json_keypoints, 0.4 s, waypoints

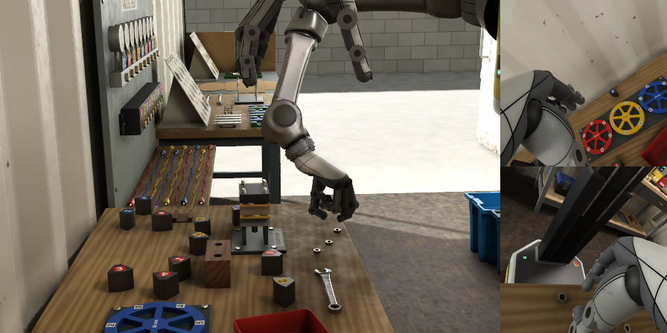R 387 -260 885, 0 0 -100, -83 55 1, 10, tips 17 32 123, 18 70 124, 7 47 80, -11 43 71. L 499 342 1265, 0 0 -100, -100 0 0, 104, tips 9 10 133, 25 -112 135, 6 -113 135, -11 -113 131. Base. Camera 571 1071 1349, -1 -97 -25, -100 2 -2
{"right": {"points": [387.6, -259.9, 1004.8, 399.8, -267.9, 884.7, 374.3, -251.2, 884.9], "thumb": [16.6, 31.8, 122.5], "index": [18.4, 70.1, 123.5], "middle": [6.7, 46.9, 80.1], "ring": [-10.9, 43.0, 71.2]}, "left": {"points": [499.4, 342.4, 1385.5, 437.3, 342.3, 1265.6, 561.0, 342.5, 1265.3], "thumb": [8.8, 9.9, 133.1], "index": [24.9, -112.5, 134.8], "middle": [6.5, -112.6, 135.3], "ring": [-11.4, -113.1, 131.3]}, "base": [0.0, 0.0, 0.000]}

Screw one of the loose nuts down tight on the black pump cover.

{"right": {"points": [371.2, -275.3, 976.8, 383.4, -283.7, 856.7, 358.2, -266.9, 856.8], "thumb": [16.2, 32.7, 121.7], "index": [18.4, 70.2, 123.6], "middle": [6.5, 47.2, 79.5], "ring": [-10.8, 43.2, 71.2]}, "left": {"points": [499.4, 342.0, 1385.0, 437.3, 342.0, 1265.2, 561.0, 342.2, 1264.9]}, "base": [0.1, 0.0, 0.001]}
